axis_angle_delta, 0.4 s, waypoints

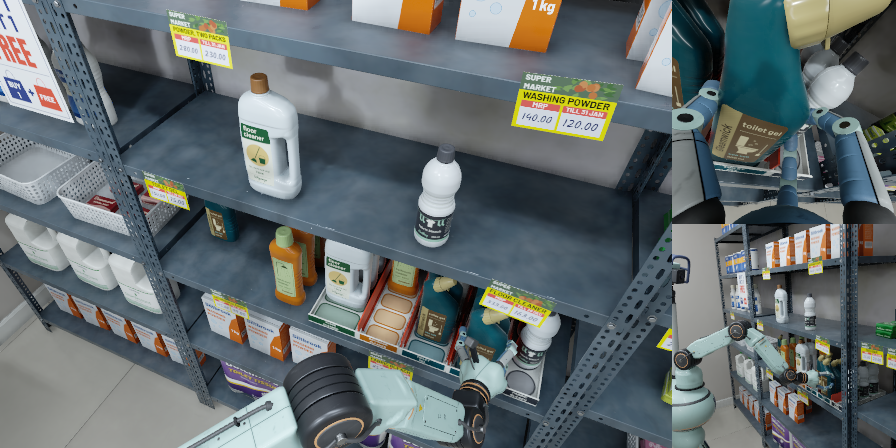R 642 -456 133, 96 -14 -25, -15 -99 0, 74, tips 0 -79 146, 18 20 148, -19 22 148. Base. Camera -40 -375 1071, 66 30 -69, 41 -91 0

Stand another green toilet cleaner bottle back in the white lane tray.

position: 0.1 0.0 -1.5; rotation: 0.35 -0.68 0.64 0.7; gripper: 5.9; thumb: 0.0 3.0 0.6; index: -0.5 -2.1 -0.6; middle: 0.6 -2.1 -0.6
base: 0.0 0.0 0.0
